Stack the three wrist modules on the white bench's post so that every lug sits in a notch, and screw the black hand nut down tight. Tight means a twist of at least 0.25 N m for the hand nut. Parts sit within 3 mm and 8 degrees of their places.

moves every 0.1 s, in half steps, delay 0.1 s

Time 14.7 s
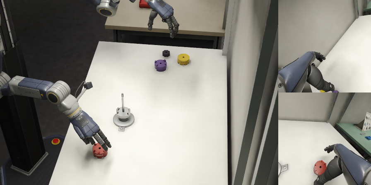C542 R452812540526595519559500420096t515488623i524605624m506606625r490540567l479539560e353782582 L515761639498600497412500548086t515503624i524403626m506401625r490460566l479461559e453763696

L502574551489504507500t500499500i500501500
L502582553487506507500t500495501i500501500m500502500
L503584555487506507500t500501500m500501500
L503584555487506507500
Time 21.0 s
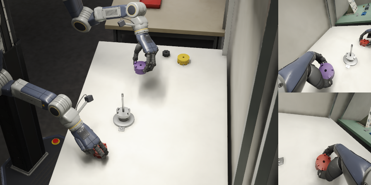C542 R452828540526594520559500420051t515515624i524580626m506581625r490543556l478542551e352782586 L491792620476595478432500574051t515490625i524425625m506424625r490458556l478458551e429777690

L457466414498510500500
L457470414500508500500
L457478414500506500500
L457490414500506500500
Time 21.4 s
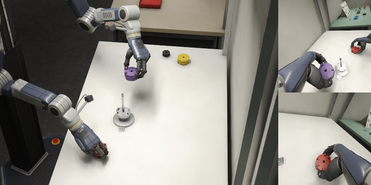C542 R452828540526594520559500420051t515515624i524580626m506581625r490543556l478542551e352782586 L482786601475595480437500578051t515490625i524425625m506424625r490458556l478458551e437775685

L461502423500506500500e527488477
L469508438498504499500e520492481
L477510456e508496484
L483508473498502500500
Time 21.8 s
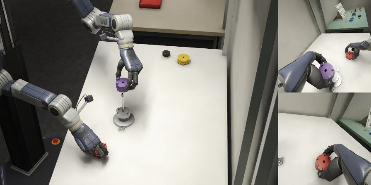C542 R452828540526594520559500420051t515515624i524580626m506581625r490543556l478542551e352782587 L475788587474595480440500580051t515490625i524425625m506424625r490458556l478458551e441773681

L491504488
hold
hold
hold
hold
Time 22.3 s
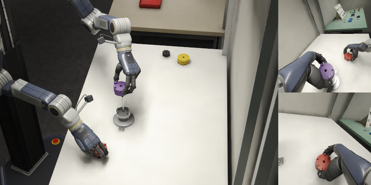C542 R452828540526594520559500420051t515515624i524580626m506581625r490543556l478542551e352782587 L474788585474594480440500580051t515490625i524425625m506424625r490458556l478458551e441773680

L499498502
L499498504
hold
Lt500484498m501508498r500499500
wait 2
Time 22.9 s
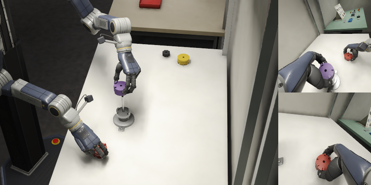C542 R452828540526594520559500420051t515515624i524580626m506581625r490543556l478542551e352782586 L474788585474594480440500580051t515490625i524425625m506424625r490457556l478458551e440773680

L500498500502500500500
L501502498501502498500
L503504495501504498500
L502504493503504497500
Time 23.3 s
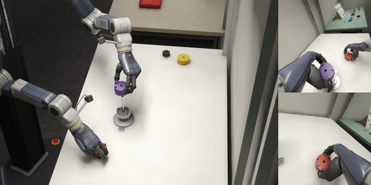C542 R452828540526594520559500420051t515515624i524580626m506581625r490543556l478542551e352782586 L475789585474595481441500581051t515490624i524425625m507424625r490457556l478458551e442773680

L501504496
L500506498
L499508502
L499508502
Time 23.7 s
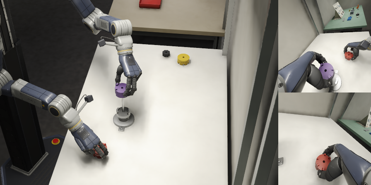C542 R452828540526594520559500420051t515515624i524580626m506581625r490543556l478542551e352782587 L475791584475595483442500582051t515490624i524425625m507424625r490457556l478458551e442772679

L499508502
L498508500
L498506500
hold
